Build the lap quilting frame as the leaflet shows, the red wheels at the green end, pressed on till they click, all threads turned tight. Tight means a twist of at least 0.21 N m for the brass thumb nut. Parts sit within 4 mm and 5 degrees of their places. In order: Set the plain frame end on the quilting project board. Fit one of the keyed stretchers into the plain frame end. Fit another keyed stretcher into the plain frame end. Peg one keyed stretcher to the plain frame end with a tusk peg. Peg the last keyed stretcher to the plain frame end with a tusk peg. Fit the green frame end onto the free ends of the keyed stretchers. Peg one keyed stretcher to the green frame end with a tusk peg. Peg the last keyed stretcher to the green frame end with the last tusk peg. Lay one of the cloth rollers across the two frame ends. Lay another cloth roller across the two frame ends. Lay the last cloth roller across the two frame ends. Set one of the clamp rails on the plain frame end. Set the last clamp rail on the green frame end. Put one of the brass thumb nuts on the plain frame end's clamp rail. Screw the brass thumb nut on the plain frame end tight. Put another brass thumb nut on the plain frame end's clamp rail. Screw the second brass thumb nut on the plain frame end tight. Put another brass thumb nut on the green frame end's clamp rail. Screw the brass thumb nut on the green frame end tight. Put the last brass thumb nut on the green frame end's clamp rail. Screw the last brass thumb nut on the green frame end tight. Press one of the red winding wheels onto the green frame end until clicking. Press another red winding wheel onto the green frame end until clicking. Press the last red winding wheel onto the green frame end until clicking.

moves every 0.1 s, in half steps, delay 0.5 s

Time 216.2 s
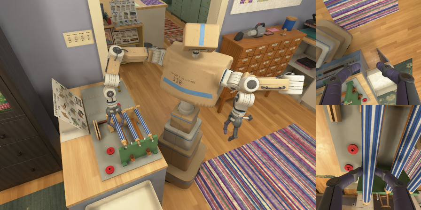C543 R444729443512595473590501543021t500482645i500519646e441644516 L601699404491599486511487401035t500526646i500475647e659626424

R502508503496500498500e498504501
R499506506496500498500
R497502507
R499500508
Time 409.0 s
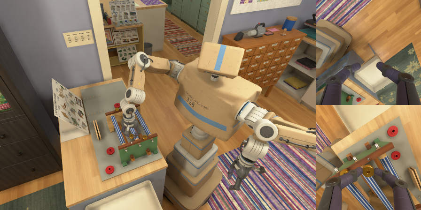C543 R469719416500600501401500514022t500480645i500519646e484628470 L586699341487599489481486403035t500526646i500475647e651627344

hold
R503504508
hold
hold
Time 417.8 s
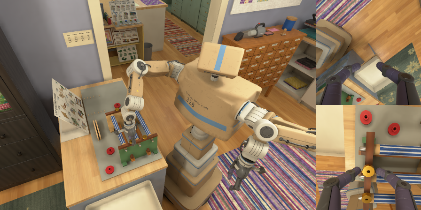C543 R469727414500600500438500579033t500475646i500525646e482636468 L586699341487599489481486403035t500526646i500475647e651627344

R503500508500434500500
hold
hold
hold
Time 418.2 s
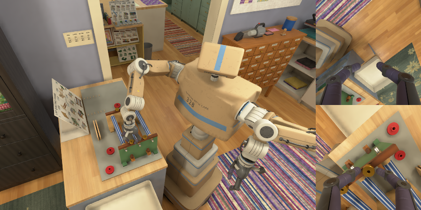C543 R469727414501600501400500508033t500475646i500525646e484633467 L586699341487599489481486403035t500526646i500475647e651627344

Rt500505500i500496500
R503502508500502500500
R503502508500506500500t500505500i500496500
R503502508500516500500t500505500i500496500
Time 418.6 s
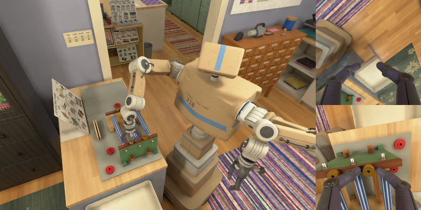C543 R469727414500600501402500478033t500475646i500525646e485631467 L586699341487599489481486403035t500526646i500475647e651627344

R503502508500552500500t500502499i500498499
R503502508500590500500t500505498i500493498
R504504509500608500500t500509496i500487495
R504504509500612500500t500510496i500485495
R504502509500612500500
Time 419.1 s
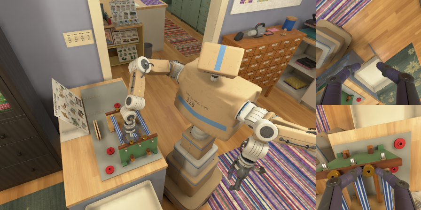C543 R469727414500600501402500481026t500479646i500522646e485631467 L586699341487599489481486403035t500526646i500475647e651627344

R504502509503614500500
R505502511503612500500
R505502511500614500500
R505502511500612500500e506526478
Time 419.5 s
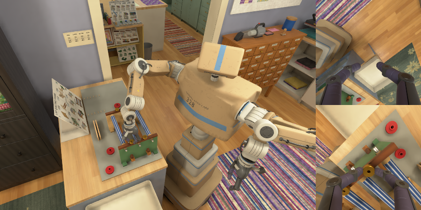C543 R469728414500600500415500552023t500481645i500520646e482635468 L586699341487599489481486403035t500526646i500475647e651627344

R505502511502614499500e514516472
R507502510503614500500e518514470
R506502508501614502500e514518472
R507502510501612502500e514514475
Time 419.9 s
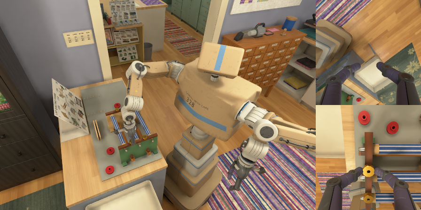C543 R469727414500600500470500595022t500481645i500520646e480639468 L586699341487599489481486403035t500526646i500475647e651627344

R505502511500612500500e514512475
R505502511502614499500e514518472
R504502509502616499500e514516475
R506502508500616500500e516512474
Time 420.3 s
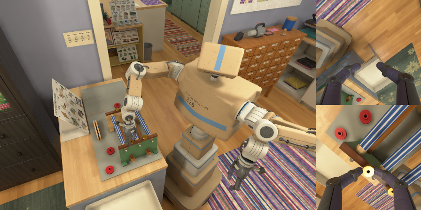C543 R469728414500600501550499586022t500480646i500519646e479641468 L586699341487599489481486403035t500526646i500475647e651627344

R507502510500612500500e514512475
R505502511500612500500e513518473
R504502509502614499500e514518472
R506502508502616499500e516516471
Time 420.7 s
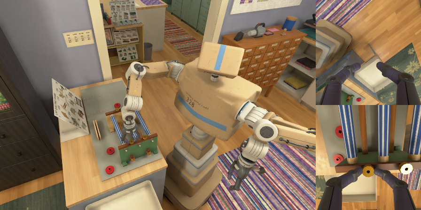C543 R469728414500600501599500512022t500480646i500519646e479641468 L586699341487599489481486403035t500526646i500475647e651627344

R507502510501616502500e514514475
R505502511501612502500e512516476
R504502509500614500500e514512475
R504502509500616500500e514512475
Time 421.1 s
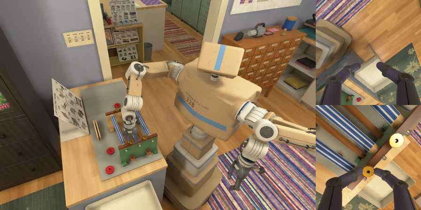C543 R469728414500600501577500436022t500480646i500519646e479641468 L586699341487599489481486403035t500526646i500475647e651627344

R505502511500614500500e513518473
R505502511500616500500e511518477
R507502510500606500500e511522475
R507502510502568499500e513520473
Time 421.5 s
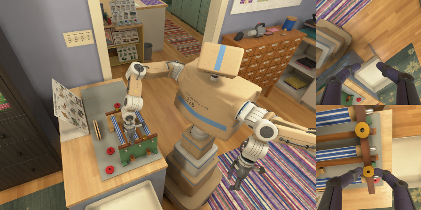C543 R469728414500600501515501401022t500480646i500519646e479641468 L586699341487599489481486403035t500526646i500475647e651627344

R505502511502526499500
hold
hold
R506502508500498500500t500507498i500490497
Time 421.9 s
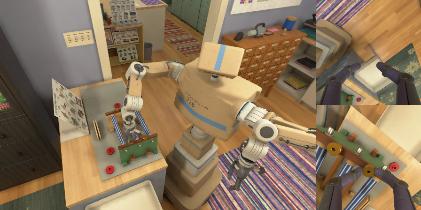C543 R469728414500600500431500427022t500481645i500519646e479641468 L586699341487599489481486403035t500526646i500475647e651627344

R506502508500488500500t500502499i500497499
R504502509500452500500t500499500i500501500
R504502509499412498500t500497500i500503500
R504502509500392497500t500497500i500503500
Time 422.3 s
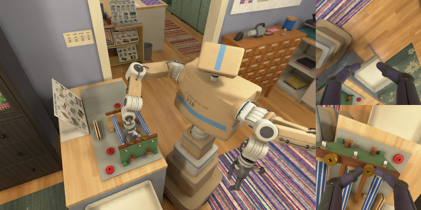C543 R469728414500600501424501435022t500481645i500520646e479642468 L586699341487599489481486403035t500526646i500475647e651627344

R504502509500386500500e524492472
R504502509500384500500t500498500e523496474
R504502509500388500500t500498500i500501500e517506475
R503502508500386497500i500502500e514514475
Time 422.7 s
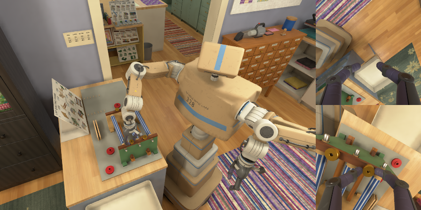C543 R469728414500600500449500414026t500479646i500522646e479640468 L586699341487599489481486403035t500526646i500475647e651627344

R503502508500386497500e511520475
R504502509500386500500t500499500e510520476
R504502509500388500500e511516477
R504502509500388500500e513516473
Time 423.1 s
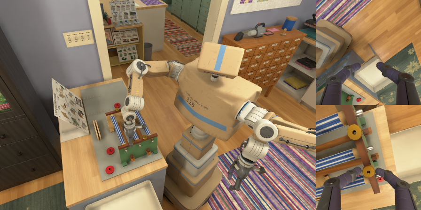C543 R469728414500600500529500404031t500476646i500523646e481636468 L586699341487599489481486403035t500526646i500475647e651627344

R503502508500388500500e511520475
R504502509502388499500e510522476
R504502509500386497500e510522476
R506502508499386498500e511518475
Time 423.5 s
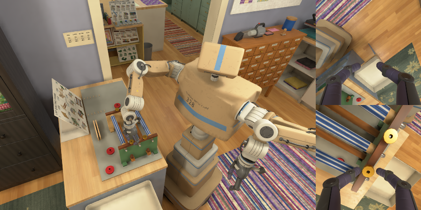C543 R469728414500600501590500456034t500475646i500525646e481636468 L586699341487599489481486403035t500526646i500475647e651627344

R503502508500388500500e512516476
R503502508500388500500e511518475
R504502509500388500500e510520476
R504502509499386498500e510520476
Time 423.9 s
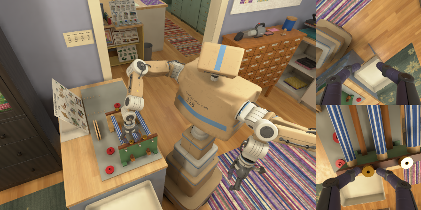C543 R469728414500600501593499537034t500474646i500525646e481636468 L586699341487599489481486403035t500526646i500475647e651627344

R504502509499386498500e511516477
R503502508500386500500e513516473
R503502508500388500500e513518473
R504502509500386500500e511518475
